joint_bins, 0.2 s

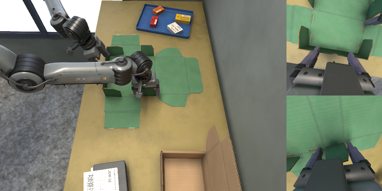R joints 30 0 -16 55 -23 -75 -55, 599 -128 29, 14 0 -99, 99 3 14, 84. L joints 14 11 -62 100 31 -88 34, 405 -6 88, 35 1 -94, 3 -100 0, 94. Torso joints 562. Base. Camera 590 -599 800, -1 51 -86, 100 2 0

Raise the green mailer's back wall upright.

126 128 128 131 128 127 129 227 128 128 128 128 128 128 128 255 128 128 128 128
